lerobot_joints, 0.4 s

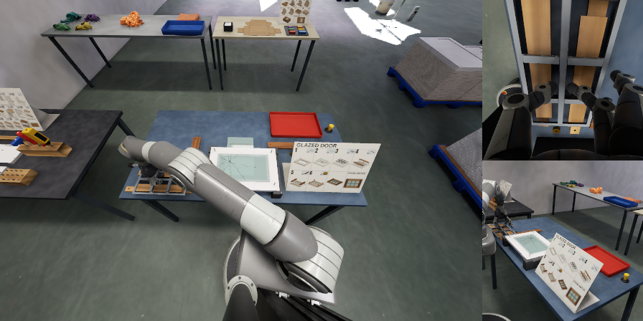R joints -67 74 4 44 -25 74 41, 330 701 858, 0 0 -100, 99 16 0, 17, tips 0 -22 176, 30 95 176, 0 18 178, -30 95 176. Torso joints 824. Base. Head 11 57. Camera 9 171 1680, 53 10 -84, 19 -98 0
{"j1.pos": -67.3, "j2.pos": 73.7, "j3.pos": 4.4, "j4.pos": 43.7, "j5.pos": -25.3, "j6.pos": 73.7, "j7.pos": 40.8, "grip.pos": 11, "thumb_x.pos": 0.0, "thumb_y.pos": -21.5, "thumb_z.pos": 175.6, "index_x.pos": 30.3, "index_y.pos": 94.8, "index_z.pos": 175.7, "middle_x.pos": 0.0, "middle_y.pos": 18.5, "middle_z.pos": 178.0, "ring_x.pos": -30.3, "ring_y.pos": 94.6, "ring_z.pos": 176.3, "t1.pos": 823.8, "forward.pos": 0.0, "left.pos": 0.0, "turn_left.pos": 0.0, "pan.pos": 11.1, "tilt.pos": 57.0}

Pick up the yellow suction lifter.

{"j1.pos": -67.4, "j2.pos": 70.7, "j3.pos": 4.1, "j4.pos": 44.6, "j5.pos": -25.8, "j6.pos": 76.3, "j7.pos": 39.8, "grip.pos": 18, "thumb_x.pos": 0.0, "thumb_y.pos": -27.2, "thumb_z.pos": 175.6, "index_x.pos": 30.3, "index_y.pos": 121.0, "index_z.pos": 159.7, "middle_x.pos": 0.0, "middle_y.pos": 24.7, "middle_z.pos": 178.1, "ring_x.pos": -30.3, "ring_y.pos": 122.6, "ring_z.pos": 159.2, "t1.pos": 823.7, "forward.pos": 0.0, "left.pos": 0.0, "turn_left.pos": 0.0, "pan.pos": 11.1, "tilt.pos": 57.1}
